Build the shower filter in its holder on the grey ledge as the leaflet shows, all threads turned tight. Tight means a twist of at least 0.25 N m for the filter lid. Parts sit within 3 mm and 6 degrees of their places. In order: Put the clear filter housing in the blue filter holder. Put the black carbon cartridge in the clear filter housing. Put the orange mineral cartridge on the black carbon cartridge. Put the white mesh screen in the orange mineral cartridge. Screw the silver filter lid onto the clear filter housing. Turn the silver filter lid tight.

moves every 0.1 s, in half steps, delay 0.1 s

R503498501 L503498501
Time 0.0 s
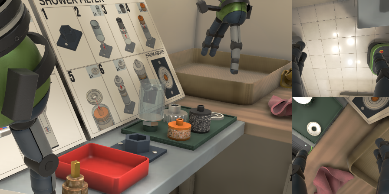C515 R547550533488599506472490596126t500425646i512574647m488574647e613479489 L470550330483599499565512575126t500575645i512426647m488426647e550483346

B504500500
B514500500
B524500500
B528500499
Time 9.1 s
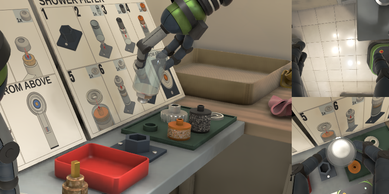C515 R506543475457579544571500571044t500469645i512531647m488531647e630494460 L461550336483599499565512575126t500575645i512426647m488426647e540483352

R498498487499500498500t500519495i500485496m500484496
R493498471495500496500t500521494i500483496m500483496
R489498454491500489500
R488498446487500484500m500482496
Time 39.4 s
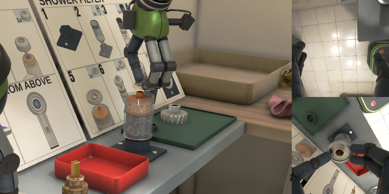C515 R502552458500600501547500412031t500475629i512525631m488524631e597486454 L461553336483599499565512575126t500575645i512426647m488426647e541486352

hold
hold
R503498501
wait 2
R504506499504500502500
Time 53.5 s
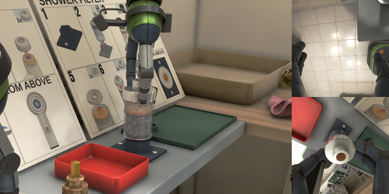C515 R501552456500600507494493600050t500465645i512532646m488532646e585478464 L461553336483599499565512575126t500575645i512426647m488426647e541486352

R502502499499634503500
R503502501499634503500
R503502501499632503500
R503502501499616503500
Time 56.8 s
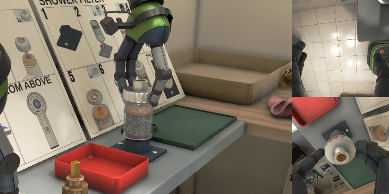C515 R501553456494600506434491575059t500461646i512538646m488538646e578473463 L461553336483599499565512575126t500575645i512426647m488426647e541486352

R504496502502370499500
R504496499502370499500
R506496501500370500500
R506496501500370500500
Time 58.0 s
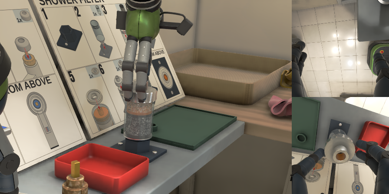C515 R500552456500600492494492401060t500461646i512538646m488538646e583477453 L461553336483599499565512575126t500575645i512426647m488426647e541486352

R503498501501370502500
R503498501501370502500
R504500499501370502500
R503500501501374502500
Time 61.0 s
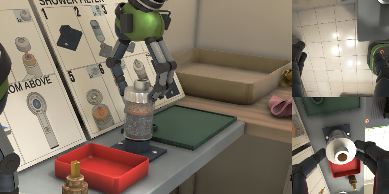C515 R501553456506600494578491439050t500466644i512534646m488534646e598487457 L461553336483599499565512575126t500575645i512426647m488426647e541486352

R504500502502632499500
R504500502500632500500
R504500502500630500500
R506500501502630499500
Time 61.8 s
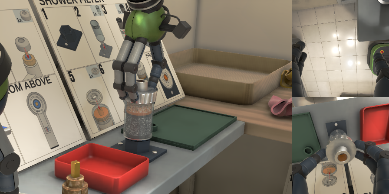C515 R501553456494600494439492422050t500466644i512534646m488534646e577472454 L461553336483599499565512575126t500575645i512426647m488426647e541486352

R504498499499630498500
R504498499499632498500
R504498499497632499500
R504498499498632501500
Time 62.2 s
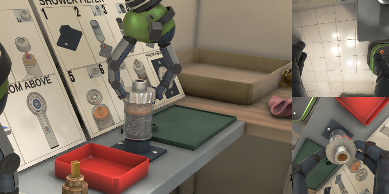C515 R501553456492600500401492488050t500466644i512534646m488534646e569463457 L461553336483599499565512575126t500575645i512426647m488426647e541486352

R504500499498630501500
R504500499498630501500
R503500498497630502500
R502500499498632504500
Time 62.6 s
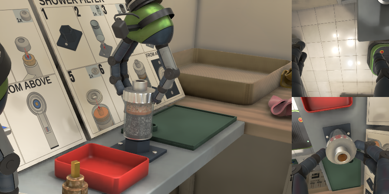C515 R501553456494600506421492561050t500466644i512534646m488534646e572467461 L461553336483599499565512575126t500575645i512426647m488426647e541486352

R502500499498632504500
R502500499499632503500
R500500500499632503500
R500500500498632504500
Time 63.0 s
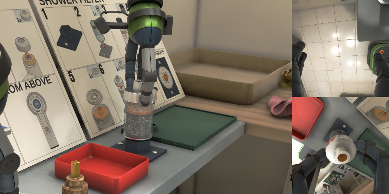C515 R501553456500600509488491599050t500466644i512534646m488534646e583477463 L461553336483599499565512575126t500575645i512426647m488426647e541486352

R501500502498632504500
R501500502501630504500
R501500502501630504500
R501500502502628503500
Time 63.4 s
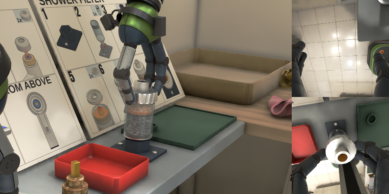C515 R501553456506600506561491579050t500466644i512534646m488534646e593484463 L461553336483599499565512575126t500575645i512426647m488426647e541486352

R499500503501614504500
R501500502502592503500
R501498502502558503500
hold
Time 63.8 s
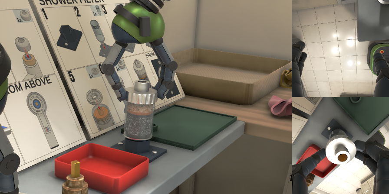C515 R501553456508600502596492526050t500466644i512534646m488534646e600488460 L461553336483599499565512575126t500575645i512426647m488426647e541486352

R501498502501510502500
hold
Rt500521496m500481496
Rt500516497i500486497m500486497
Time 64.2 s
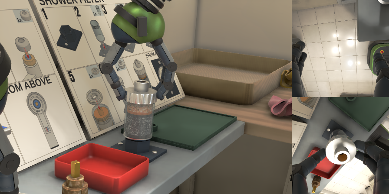C515 R501553456508600501598492518050t500466645i512534646m488534646e600488460 L461553336483599499565512575126t500575645i512426647m488426647e541486352

Rt500505499i500495499m500495499
Rt500499500i500501500m500501500
Rt500498500i500502500m500502500
Rt500498500i500503500m500503500
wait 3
R503500501500496500500
R504500499500474500500
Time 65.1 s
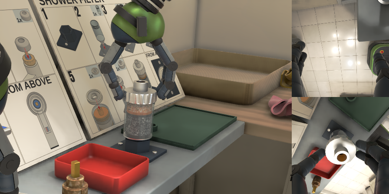C515 R501553456507600502598492518057t500463645i512537646m488537646e600488460 L461553336483599499565512575126t500575645i512426647m488426647e541486352

R504498499500446500500
R504498499500412500500
R504498499500388500500
R503496501500376500500
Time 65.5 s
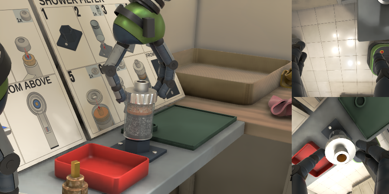C515 R501553456507600505586491551058t500462645i512537646m488537646e599487461 L461553336483599499565512575126t500575645i512426647m488426647e541486352

R503496501498370501500
R503496501497370499500
R503498501497370499500
R503496501499370498500
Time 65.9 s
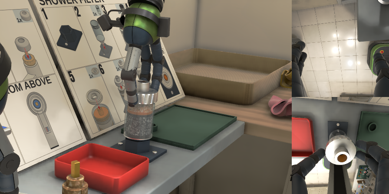C515 R501553456502600508526491596058t500462645i512537646m488537646e592483463 L461553336483599499565512575126t500575645i512426647m488426647e541486352

R504498499500370500500
R506496501499370498500
R506496501499370498500
R504496502499370498500
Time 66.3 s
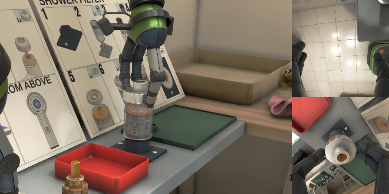C515 R501553456495600507450491586058t500462645i512537646m488537646e581475463 L461553336483599499565512575126t500575645i512426647m488426647e541486352

R504498502500370500500
R503496501500370500500
R504496499502370499500
R506496501502370499500
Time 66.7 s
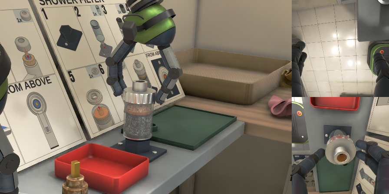C515 R501553456491600502404491526058t500462645i512537646m488537646e571466461 L461553336483599499565512575126t500575645i512426647m488426647e541486352

R506496501502370499500t500499500
R504496502502370499500
R503496501502370499500
R503498501502370499500
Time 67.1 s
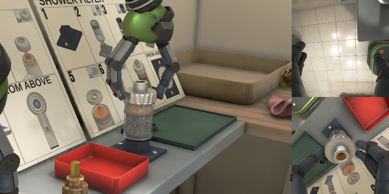C515 R501553457493600496414492450058t500462645i512537646m488537646e571465456 L461553336483599499565512575126t500575645i512426647m488426647e541486352

R504498499502370499500
R503498501501370502500
R504498499501370502500
R503498501501370502500
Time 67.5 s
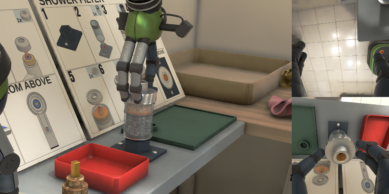C515 R501553456498600492475492404058t500462645i512537646m488537646e580474453 L461553336483599499565512575126t500575645i512426647m488426647e541486352

R503500501501370502500
R503500501501370502500
R503500501501370502500t500499501
R503498501501370502500
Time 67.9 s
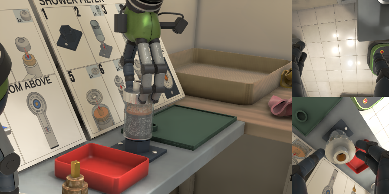C515 R501553456505600493550492414059t500461645i512537646m488537646e591483454 L461553336483599499565512575126t500575645i512426647m488426647e541486352

R503498501501374502500
R503498501499388503500
R503498501499408503500
R503498501498442501500
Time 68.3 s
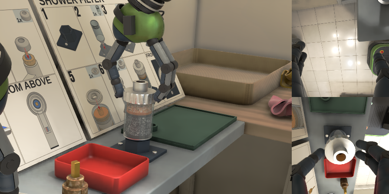C515 R501553456508600498595492469060t500460646i512537646m488537646e599487457 L461553336483599499565512575126t500575645i512426647m488426647e541486352

hold
hold
hold
hold
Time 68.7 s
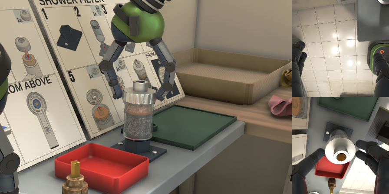C515 R501553456508600499599492487060t500460646i512537646m488537646e600488458 L461553336483599499565512575126t500575645i512426647m488426647e541486352

Rt500505500i500495500m500495500
hold
Rt500505500i500495500m500495500
Rt500501500i500499500m500499500
Rt500510498i500494499m500494499
Rt500518496i500488498m500488498
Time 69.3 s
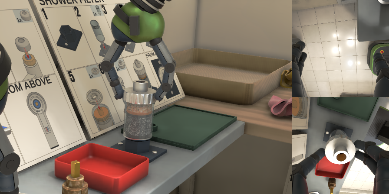C515 R501553456508600499599492487054t500463646i512534646m488534646e600488458 L461553336483599499565512575126t500575645i512426647m488426647e541486352

Rt500523493i500483496m500483496
Rt500521494
R503498501501514502500t500521494i500481496m500481496
R504498502500538500500t500521495
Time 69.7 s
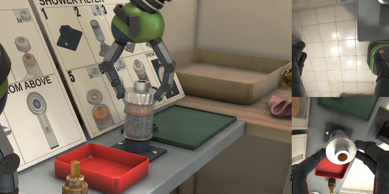C515 R501553456508600499599492487051t500466645i512534646m488534646e600488458 L461553336483599499565512575126t500575645i512426647m488426647e541486352

R504500502500570500500
R504500502500600500500
R503500501500618500500
R503500501500628500500
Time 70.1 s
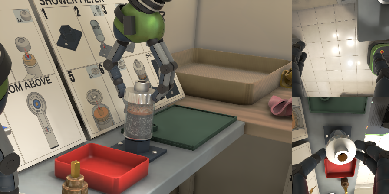C515 R501553456507600496588492454050t500466645i512534646m488534646e599487457 L461553336483599499565512575126t500575645i512426647m488426647e541486352

R504500502502630499500
R504500502502632499500
R504500502502632499500
R504500502502630499500
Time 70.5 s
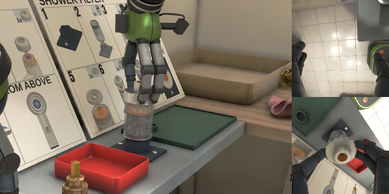C515 R501553456502600492531492405050t500466645i512534646m488534646e590482454 L461553336483599499565512575126t500575645i512426647m488426647e541486352

R506498501502630499500
R506498501499630498500
R506500501499630498500
R506500501499630498500
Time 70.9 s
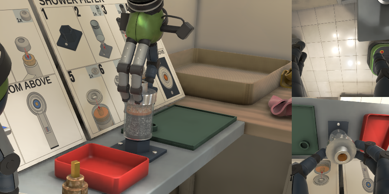C515 R501553456495600493455492411050t500466645i512534646m488534646e579473453 L461553336483599499565512575126t500575645i512426647m488426647e541486352

R507498500499632498500
R506498498499632498500
R506498498497632499500
R506498498497630499500
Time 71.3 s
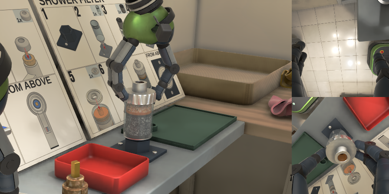C515 R501553456492600499405492469050t500466645i512534646m488534646e569464456 L461553336483599499565512575126t500575645i512426647m488426647e541486352

R506500498496630501500
R506500498497632502500
R503500498497632502500
R503500498498632501500
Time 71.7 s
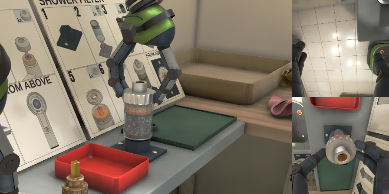C515 R501554456493600505411492545050t500466645i512534646m488534646e571466461 L461553336483599499565512575126t500575645i512426647m488426647e541486352

R502500499497630502500
R502500499497632502500
R502500499498632504500
R502500499499632503500
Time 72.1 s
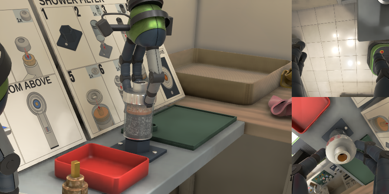C515 R501554456498600509468491594050t500466645i512534646m488534646e581475463 L461553336483599499565512575126t500575645i512426647m488426647e541486352

R502500499499632503500
R500500500499632503500
R500500500499630503500
R501500502501630504500
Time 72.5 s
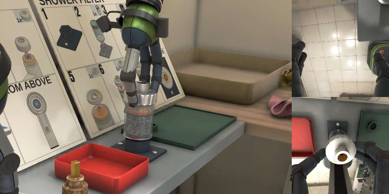C515 R501554456505600508545491589050t500466645i512534646m488534646e592483463 L461553336483599499565512575126t500575645i512426647m488426647e541486352

R501500502501622504500
R501500502501604504500
R501498502501576504500
R501498502501542502500
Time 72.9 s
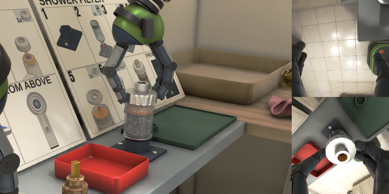C515 R501554456508600502593492536050t500466645i512534646m488533646e599487460 L461553336483599499565512575126t500575645i512426647m488426647e541486352

hold
hold
hold
hold
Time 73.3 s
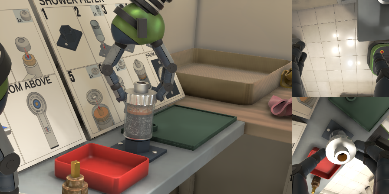C515 R501554456508600501598492518050t500466645i512534646m488534646e600488460 L461553336483599499565512575126t500575645i512426647m488426647e541486352

Rt500511498i500490498m500491498
Rt500501500i500499500m500499500
Rt500499500i500501500m500501500
Rt500498500i500503500m500503500
Rt500498500i500503500
Rm500502500
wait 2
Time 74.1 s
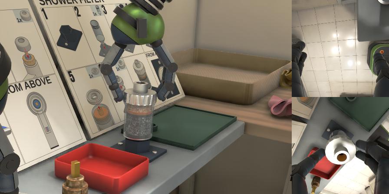C515 R501554456508600502598492518058t500462645i512537646m488537646e600488460 L461553336483599499565512575126t500575645i512426647m488426647e541486352

R503498501500486500500
R504500499500462500500
R504498499500432500500
R504498499500404500500
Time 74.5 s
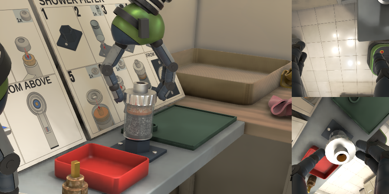C515 R501554456508600503595492531058t500462645i512538646m488537646e600488460 L461553336483599499565512575126t500575645i512426647m488426647e541486352

R503498501498386501500
R503498501498376501500
R503498501498374501500
R503496501498372501500
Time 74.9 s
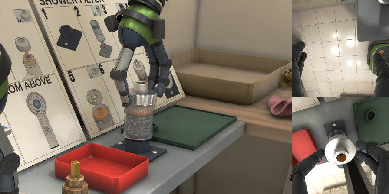C515 R501554456504600507555491583058t500462645i512538646m488537646e595485462 L461553336483599499565512575126t500575645i512426647m488426647e541486352

R503496501499374498500
R504496499499374498500
R503496501499374498500
R504498499499374498500
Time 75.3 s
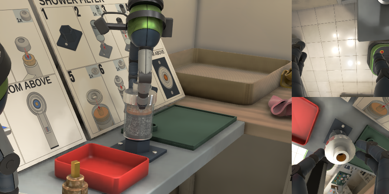C515 R501554456498600509482491598058t500462645i512538646m488537646e585479464 L461553336483599499565512575126t500575645i512426647m488426647e541486352

R504496502499374498500
R506496501499374498500
R504496502500374500500
R504496499500374500500
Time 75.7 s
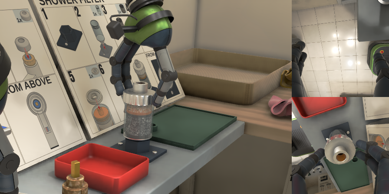C515 R501554456493600505419492558058t500462645i512538646m488537646e574469462 L461553336483599499565512575126t500575645i512426647m488426647e541486352

R506496501500382500500
R506496501501400497500
R506496501502428499500
R504496499502460499500
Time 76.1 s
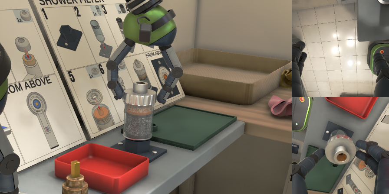C515 R501554456492600499400492495058t500462645i512538646m488537646e568463458 L461553336483599499565512575126t500575645i512426647m488426647e541486352

Rt500499500
Rm500501500
hold
hold
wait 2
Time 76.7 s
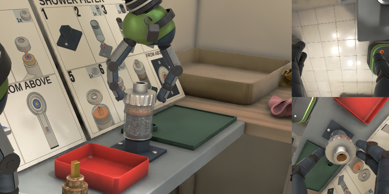C515 R501554456493600499402493483059t500461645i512538646m488538646e568462457 L461553336483599499565512575126t500575645i512426647m488426647e541486352

R506496501
hold
R506496501
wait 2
Rt500505500i500495500m500495500
hold
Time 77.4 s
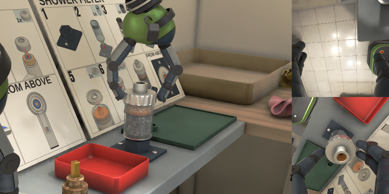C515 R501554456493600499402492483059t500461645i512538646m488538646e568462457 L461553336483599499565512575126t500575645i512426647m488426647e541486352

Ri500495500m500495500
Rt500500501i500499500m500499500
Rt500510499i500493499m500493499
Rt500520495i500486497m500486497
Rt500526492i500480496m500481496
Rm500481496
R504496499498512501500t500524493i500478495m500479495
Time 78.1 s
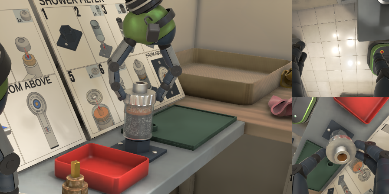C515 R501554456493600499402493484050t500467645i512534646m488534646e568462457 L461553336483599499565512575126t500575645i512426647m488426647e541486352

R504498499498536501500
R504498499498566501500
R503498501501594502500
R504498499500610500500
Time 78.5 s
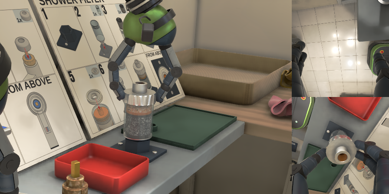C515 R501554456492600500400492501050t500467645i512534646m488534646e568462458 L461553336483599499565512575126t500575645i512426647m488426647e541486352

R504498499500618500500
R504498499498620501500
R503498501498622501500
R503498501499622503500
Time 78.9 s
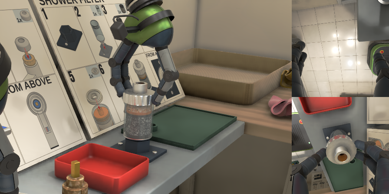C515 R501554456494600506423492564050t500467645i512534646m488534646e573468462 L461553336483599499565512575126t500575645i512426647m488426647e541486352

R503498501499622503500
R503498501499614503500
R503498501498598501500
R503498501498570501500
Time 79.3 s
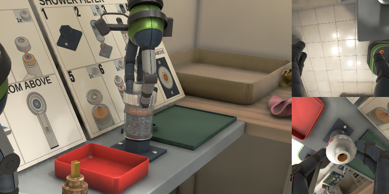C515 R501554456499600508485492599050t500467645i512534646m488534646e584478464 L461553336483599499565512575126t500575645i512426647m488426647e541486352

R503498501501538502500
R503498501501516502500
hold
hold
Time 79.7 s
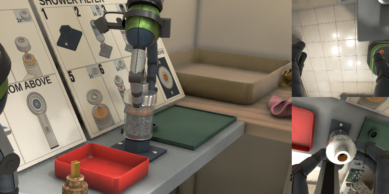C515 R501554456502600508516492598050t500467645i512534646m488534646e589481463 L461553336483599499565512575126t500575645i512426647m488426647e541486352

hold
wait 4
R502498503500530500500
R501498502500554500500
R503498501500552500500
